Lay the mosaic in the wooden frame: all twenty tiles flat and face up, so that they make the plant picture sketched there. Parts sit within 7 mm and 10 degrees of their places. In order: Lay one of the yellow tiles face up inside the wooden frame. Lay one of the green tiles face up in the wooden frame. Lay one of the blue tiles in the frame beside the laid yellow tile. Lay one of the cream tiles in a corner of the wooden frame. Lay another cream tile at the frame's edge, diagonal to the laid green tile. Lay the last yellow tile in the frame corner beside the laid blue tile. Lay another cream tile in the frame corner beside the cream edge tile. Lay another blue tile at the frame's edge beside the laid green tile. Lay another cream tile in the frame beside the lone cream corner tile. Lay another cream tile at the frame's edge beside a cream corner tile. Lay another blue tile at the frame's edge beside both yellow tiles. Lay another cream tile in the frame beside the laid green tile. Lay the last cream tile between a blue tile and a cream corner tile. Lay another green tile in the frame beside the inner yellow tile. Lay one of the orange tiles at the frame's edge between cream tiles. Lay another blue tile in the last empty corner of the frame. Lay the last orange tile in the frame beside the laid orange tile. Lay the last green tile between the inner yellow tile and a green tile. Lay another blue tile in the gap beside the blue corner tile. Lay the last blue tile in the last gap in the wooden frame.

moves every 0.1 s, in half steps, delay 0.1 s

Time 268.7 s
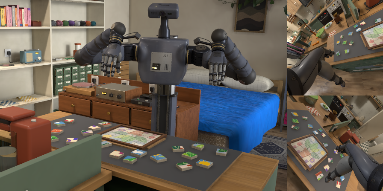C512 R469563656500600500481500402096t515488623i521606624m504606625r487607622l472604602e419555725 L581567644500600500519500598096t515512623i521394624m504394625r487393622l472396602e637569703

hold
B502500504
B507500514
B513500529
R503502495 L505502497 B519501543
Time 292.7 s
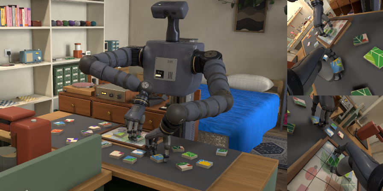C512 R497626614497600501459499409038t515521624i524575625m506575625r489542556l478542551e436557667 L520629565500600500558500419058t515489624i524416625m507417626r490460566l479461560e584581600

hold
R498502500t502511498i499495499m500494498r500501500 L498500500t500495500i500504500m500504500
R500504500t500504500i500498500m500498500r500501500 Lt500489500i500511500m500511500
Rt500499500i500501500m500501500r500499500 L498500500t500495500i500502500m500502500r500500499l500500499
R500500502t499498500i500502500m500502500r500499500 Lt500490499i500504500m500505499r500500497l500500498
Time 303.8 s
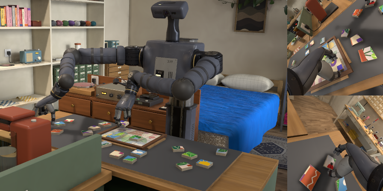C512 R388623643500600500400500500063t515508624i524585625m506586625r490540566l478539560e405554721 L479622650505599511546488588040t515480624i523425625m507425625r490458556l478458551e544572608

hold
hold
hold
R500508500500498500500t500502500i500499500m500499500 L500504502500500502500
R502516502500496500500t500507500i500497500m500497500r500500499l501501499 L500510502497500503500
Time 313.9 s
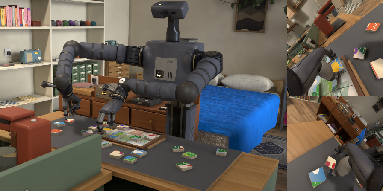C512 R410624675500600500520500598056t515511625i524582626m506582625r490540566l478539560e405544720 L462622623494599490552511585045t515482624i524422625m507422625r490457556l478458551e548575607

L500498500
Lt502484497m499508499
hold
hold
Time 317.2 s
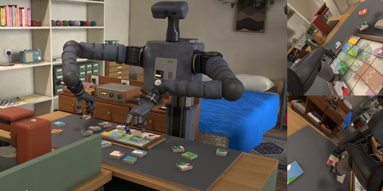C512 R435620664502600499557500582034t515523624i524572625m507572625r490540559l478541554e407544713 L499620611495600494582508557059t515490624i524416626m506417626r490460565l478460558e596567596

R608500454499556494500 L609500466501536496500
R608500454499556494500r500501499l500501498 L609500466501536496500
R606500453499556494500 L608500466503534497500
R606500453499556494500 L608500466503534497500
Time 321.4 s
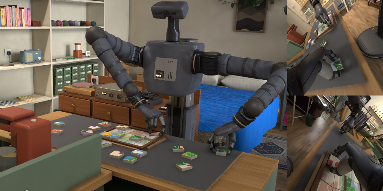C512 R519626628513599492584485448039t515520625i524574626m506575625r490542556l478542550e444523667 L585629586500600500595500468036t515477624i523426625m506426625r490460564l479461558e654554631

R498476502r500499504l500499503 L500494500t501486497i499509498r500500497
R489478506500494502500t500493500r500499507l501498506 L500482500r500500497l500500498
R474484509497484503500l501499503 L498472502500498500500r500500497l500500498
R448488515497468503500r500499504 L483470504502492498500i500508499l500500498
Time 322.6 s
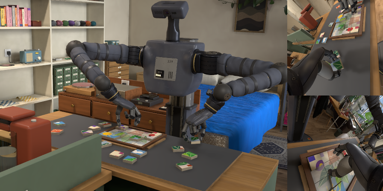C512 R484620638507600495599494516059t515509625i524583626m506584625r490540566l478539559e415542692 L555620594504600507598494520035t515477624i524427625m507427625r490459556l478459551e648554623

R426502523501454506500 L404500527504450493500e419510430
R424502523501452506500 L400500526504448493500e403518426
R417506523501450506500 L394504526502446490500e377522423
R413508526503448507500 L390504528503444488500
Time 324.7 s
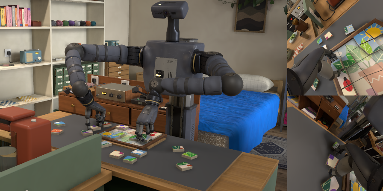C512 R445628650500600500558500581052t515513625i524581626m506581625r490540566l479539559e414545694 L506624607510598518549480585035t515477624i524427625m507427625r490457556l478458551e591562595

Rt500498500i500501500m500501500r500500501l500500501 L500504500
R502502500
R502500500
hold
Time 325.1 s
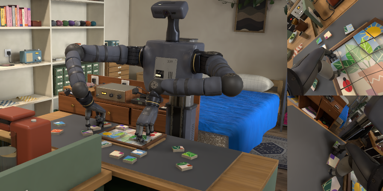C512 R445629650500600500558500581052t515513624i524581625m506581625r490540566l479539560e414546694 L506625607510598518549480585035t515477624i524427625m507427625r490457556l478458551e591563595

hold
R498500502t500509500i500492500m500492500 L500500500t501492498i499504499m499504499
Rt500502500i500499500m500499500 L500502500t501500500i500501500m500501500
Rt501508499i500496499m500497499r500500499l500500499 Lt500502500i500498500m500498500
Rt500504500i500495500m500495500r499500500l501500500 Lt500502500i500497500m500497500
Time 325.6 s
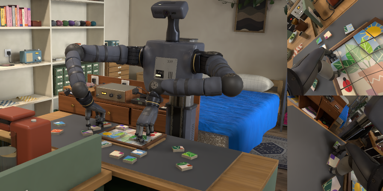C512 R445629650500600500558500581045t515517625i524577625m506577625r490540566l478539560e414546694 L506626607510598518549480585037t516479624i524427625m506427625r490457556l478458551e591563595

Ri500495500m500495500r500500501 L500498500t500503500i500496500m500496500
Rt500498500i500501500m500496500 L500494500t500508500i500493500m500492500r500501502l500501501
R500498500t500505499i500499500m500500499r500500499 L500482500t500510500i500492500m500492500r500503503l500501503
R500494500t501512498i499496500m500497499r500500497l500500498 L498474500500502500500r500502506l500501503
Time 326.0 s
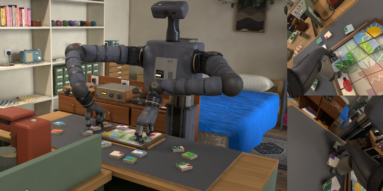C512 R445629650500600500558500581041t515518625i524575625m506574625r490540567l479539560e414546694 L506625607510598518549480585049t515484624i524421625m507420625r490458557l478459552e591563595

R500484500t501518497i499493499m500495499l500500497 L492478490502512502500m500497500r500501504l501501505
R502472500t501515497m500493498r500500497 L485486476501526506500e516484499
R517470497502500500500t501515497i499490498m500491498r500500497l501500497 L469492454497550512500r500500502l500500503
R534474495502498498500r500500497 L456494437497572516500r500500502l500500502
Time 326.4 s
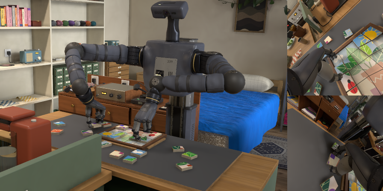C512 R446624650500600500558500581038t515522624i523575625m506575625r490540563l479539557e413545695 L503620603509598516562481577059t515490624i524416625m507416625r490459561l479460557e593560595

R557480492505496497500r500500497l501501498 L455498433497574516500r500500502e510492500
R574488489507496497500r500500497l500500498 L458500438495568513500r500500502e492494498
R583492487507496497500 L457502442495566513500r500500502l501500501e480502498
R585496487505496495500r500501497l500500498 L459504444496564511500r500500502e465516499
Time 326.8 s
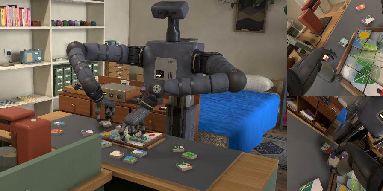C512 R459621649501600504556496583037t515522624i523574625m506574625r490540560l479540554e416543689 L494620589506599510594491534059t515490624i524416625m507416625r490460564l478460558e594558595

R584500489505496495500 L461506445494562511500
R586502488505496495500 L461508445492564509500l500501501
R588504488507498495500r500501499l500501499 L459512442492566507500
R578506490505498495500 L464512449492560507500
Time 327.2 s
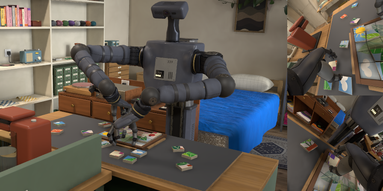C512 R476621646504600508553491584037t515522624i523574625m506574625r490541557l479540552e424545679 L486621578503600504600497492059t515490624i524416625m507416625r490460566l479460559e583564595

R553506493503498497500 L476510468495540505500
R528504496500498498500r499501499l500501499 L487506483495522503500
R512500501
hold
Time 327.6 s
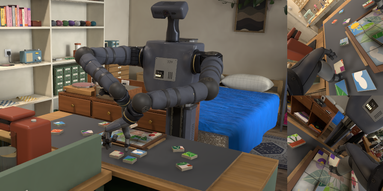C512 R489622644506599511552488585037t515521624i523574625m506574625r490542556l478541551e431548672 L479624570500600500592500460059t515490624i524416625m507416625r490460566l479461560e568568598

hold
L500500498500500500500
hold
hold
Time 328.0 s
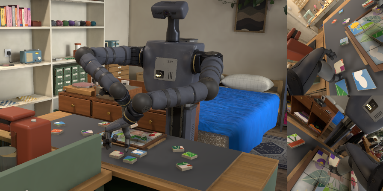C512 R489622645506599511552488585037t515521624i523574625m506574625r490542556l478541551e431548672 L480624570500600500592500460059t515490624i524416625m507416625r490460566l479461560e567568598

hold
R500500498504498499500 L500508502t500497500i500501500m500501500
R500502498509498498500 L500516502t500492500i500503500m500503500r500500499l500500499
R500504498511496498500 L500520500t500497500i500502500m500501500r500500501
R498506498508496500500 L500518500t500492500i500504500m500504500r500500499l500500498
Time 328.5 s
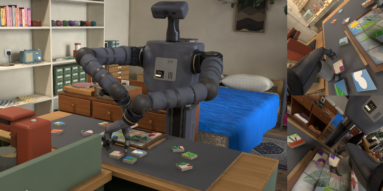C512 R489622645507599514551485585037t515521624i523574625m506574625r490542556l478541551e431549671 L479625570500600500592500460056t516488624i524417625m507417625r490460566l479461560e567569598

R500510498504498501500 L502514500t499503500i499500500m500501500r500500501l500500501
R500512500502500500500 L502510500i500499500
R500510500 Lm500499500
R500508500 L500502500t500502500
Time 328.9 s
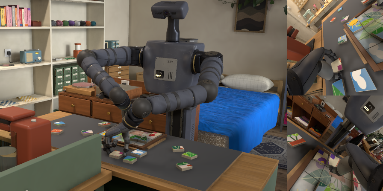C512 R489624644507598518549481585037t515521624i523574625m506574625r490542556l478541551e433551669 L480629570500600500592500460052t515486624i523419625m507419625r490460566l478461560e567571598

hold
hold
hold
R500502500t501508499i500496500m500496499 L500500500t500491500i500508500m500508500
Rt500499500i500499500m500499500 L498500498t500497500i500501500m500501500l501500499
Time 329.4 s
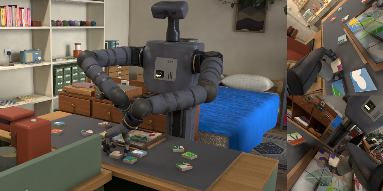C512 R489625644507598518549481585037t515521624i523574625m506574625r490542556l478541551e434552669 L480629570500600500592500460055t515488624i524418625m507419625r490460566l478461560e567571599

R500502502t500499500i500502500m500502500 Lt500492500i500503500m500503500r500500498l501500498
Rt500498500i500503500m500503500 Lt500496500i500505500m500505500r500501500l501500500
R500498500t500497500i500504500m500504500 Li500505500m500505500r499500500
R500494500t500491500i500507500m500507500r500499502l500499501 Lt500501500i500505500m500501500r500500501l500500501
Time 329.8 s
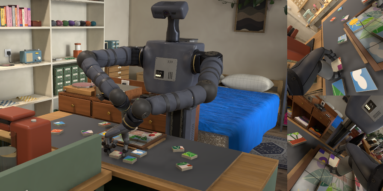C512 R489626644507598518549481585042t515519625i524577626m507577625r490542556l478541551e433552669 L479629570500600500592500460042t515481624i524424626m507424625r490460566l479461559e566571599

R500482500t500492500i500505500m500505500r501497503l501497503 L500498500t500496499i500501499m500501499
R498474500500498500500r500499506l501498505e500480500 L500494500t501489498i499503499m500504499r500500498l500500498
R488480497498494500500e500482500 L500482500t501483497i499506499m499507498r500500497
R475488495498488498500r500500504l500500502 L501472504i499507499l501500497
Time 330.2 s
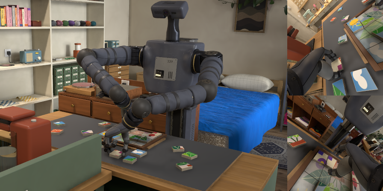C512 R488621644507598518548481586056t515511625i524582626m507582625r490540561l479539555e433550669 L479628570500600500592500460040t515480624i524425625m507425625r490460565l479461559e566571599

R450492485495474497500r500500502l500501503 L507470514500490498500t501485497i499508499m500508498r500500497l501499497
R432492475493460496500r500500502 L514472530500478498500r500500497e556480485
R433494469493456496500r500500502 L524480550502466498500r500500497l500500498e579472484
R442496467493458496500r500500502l500500501 L533484566502454498500r500500497l500500498
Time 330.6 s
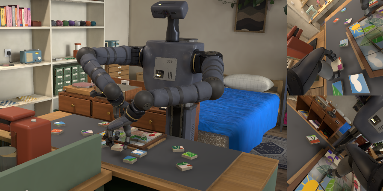C512 R476620640506599515527484595056t515511625i524582626m507582625r490540564l478540558e433548669 L481622574501600500596499471039t515479624i523425625m507425625r490460561l479460555e573567597

R449498462492458498500r500500502 L537488575505448497500
R454500455490456498500l500499501 L536492581507448497500r500499497l500499498
R459502450490454498500 L536496581505448497500e553482501
R467502444492452500500 L536498581505444495500e534498503
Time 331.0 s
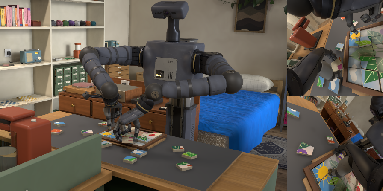C512 R465620631505599510495490599056t515511625i524582626m507582625r490540566l478539559e436547667 L490620591502600503600497509039t515479624i523425625m507425625r490460558l479460553e590560595

R476502438492452500500 L537500584505442495500r500499498l500499498e522502503
R484502431492452500500l501500500 L539500586503442495500
R496506423489450502500 L543504595504434493500
R506510415489448502500 L544504601504428491500i500508499r499498499
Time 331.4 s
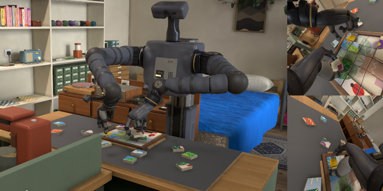C512 R460620616502600506459495591056t515511625i524582626m507582625r490540566l479539559e445547661 L499620610504600507586493551039t515479624i523425625m507425625r490459556l478459551e596560595

R513512419491452502500e562528470 L543506595502432492500
R517512430493460503500 L538506582500442492500
R514512452496474501500 L526506559502460492500
R510510473496486501500e520524494 L515506536501476494500e458514505
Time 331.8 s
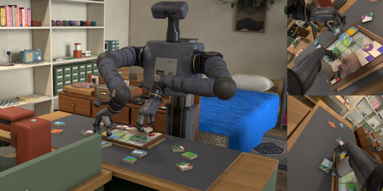C512 R463622600500600502432499574056t515511625i524582626m507582625r490540566l479539559e459552654 L508621629504599510553489584039t515479624i524425625m507425625r490457556l478459551e585567595

R505506487e504520499 L506504518501488496500e475502503
R501502496498498500500
hold
hold
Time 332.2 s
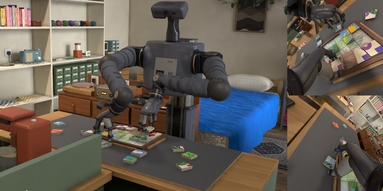C512 R463623598500600500429500571056t515511625i524582626m507582625r490540566l479539559e462555653 L509622632505599511546488588039t515479624i524425625m507425625r490457556l478459551e579568596

hold
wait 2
R500510500500498500500t500502500i500499500m500499500 L500506502500500498500
R502518502t500507500i500497500m500497500r500500499l500500499 L500512502499498496500
R502520502500498500500t500502500i500499500m500499500r500500499l500500501e498524502 L500514502
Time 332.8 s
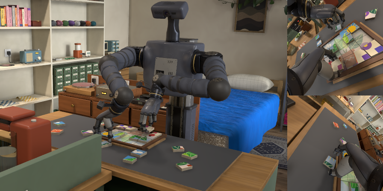C512 R464624598500600500429500570056t515511625i524582626m507582625r490540566l479539559e462555653 L509622632506599511546487588039t515479624i524425625m507425625r490457556l478459551e579568596

R500520502t500508499i500496499m500495499l500500499e500522500 L500512502
R500516500t500499500i500500499m499500500r500500501l500500501e502516502 L500510502
R502510500m500501500e500516502 L500506500
Ri500502500m500502500e498514502
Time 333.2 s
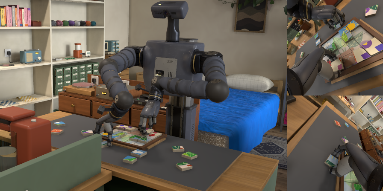C512 R464628598500600500428500570046t515517624i524578625m506578625r490540565l479539559e462559654 L509625633507599511545487588039t515479624i524425625m507425625r490457556l478459551e578570596

R500502500
Ri500500501 L500500500
hold
hold
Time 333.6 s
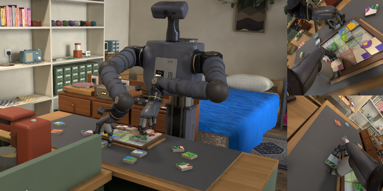C512 R464629598500600500428500570051t515514625i524580625m506580625r490540566l479539560e461561654 L509626632507599511545487588039t515479624i524425625m507425625r490457556l478459551e578570596

R498500500t500509500i500492500m500492501 L500502500t501492499i499504499m500504499
Rt500503499i500499499m500499500e497508503 Lt500499500i500501500m500501500
R498500498t500509498i500496499m500497499r500500498l500500498 Lt500502500i500498500m500498500
Rt501514497i499493499m500494498r500500497l501500497 Lt500502500i500497500m500497500
Rt501516497i499491499m500491498r500500497 L502498500t500503500i500496500m500496500
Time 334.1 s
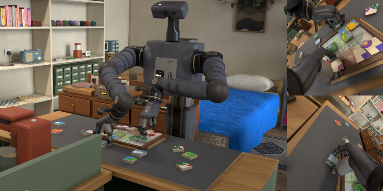C512 R463629598500600500428500570042t515519624i524577625m506577625r490540566l478539560e461562654 L509626632507599511545487588042t515481624i524425625m507424625r490457556l478459551e578570597

Rr500500497l501501497 L502494500t500508500i500493500m500493500r500501502l500501501
R500498502i500493499r500500497 L500484502t500510500i500492500m500493500r501503503l501503503
R500494502t501513498i500493499r500500497l501500498 L500474498500498500500r500501505l501502505
R500482500r500500497l500500498e496498499 L505476487498488500500m499497500r500501503
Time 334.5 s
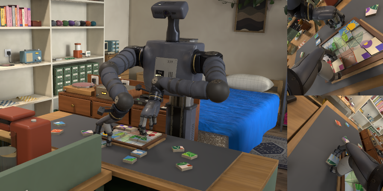C512 R464629597500600500428500570036t515523623i523574625m506574624r490540563l479540556e461562654 L509625632507599511545487588053t515486624i524419625m507419625r490458557l478459551e578569596

R498472500500498500500t501514497i499493499l500500498 L513484470497472497500r500499505e503488497
R487472505500492502500m499493499r500501497l500500498 L525490440495448495500r500501505l500500502e504458493
R467472509498482502500 L535492413493424494500r500501505e502426490
R436478521497462503500l500501498 L540494400491412494500l500500502e497410493
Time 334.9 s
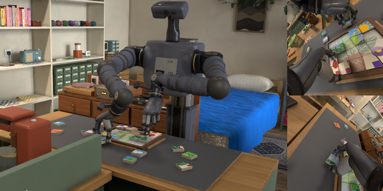C512 R462624598500600500426500568035t515523624i524574625m506574625r490540559l479540553e458560655 L512621625507599510524489596063t515492624i524414625m506415625r490459563l479461556e579564595

R413482535495444505500 L541496396489408494500
R410488546495428505500r499501499 L541496394491406494500l501500502
R425492554496418507500 L543500395493406496500
R459498557496416509500 L545502395491406496500
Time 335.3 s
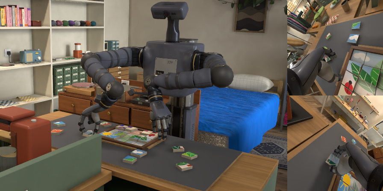C512 R445620604497600495406499533035t515523624i523574625m506574625r490541557l478541552e436553667 L521620602505600507455496589063t515492624i524414625m506415625r490460566l479461558e581554594

R491500560496414511500r500501499l500501499e455484550 L545502395491406496500l500500501e474404505
R525500563497414514500e445474574 L543500395492406498500e469398504
R551500568497416512500 L543496386490402500500e483472503
R576504563499424512500 L542508399494410499500e485522501
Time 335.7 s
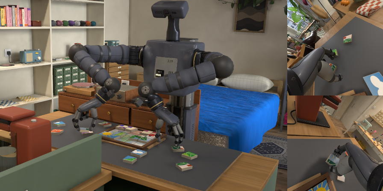C512 R441620615493599491403491477035t515523624i523574625m506574625r490542556l478541551e419545685 L529620582503600504412501547063t515492624i524414625m506415625r490460566l479461559e579544595

R592502550499434512500 L544510401496414499500e471520502
R585506541502448511500 L540512410496424501500e465524503
R573506534500460508500 L531510423494434501500e458532505
R557506529501470506500 L522510443496450501500
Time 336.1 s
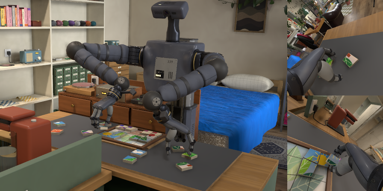C512 R459620629490598484434482427035t515523624i523574625m506574625r490542556l478542551e416543690 L539622557501600502404501473063t515492624i524414625m506415625r490460566l479461560e573549595

R537504518501482504500 L514506462496468501500
R521502509500490502500 L510504480498482500500
hold
L500500498
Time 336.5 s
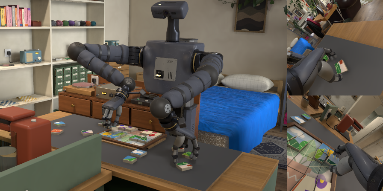C512 R468621633489598483448479417035t515523624i523574625m506574625r490542556l478542551e419544686 L543623548500600501415500447063t515492624i524414625m506415625r490460566l479461560e565556597

hold
hold
hold
hold
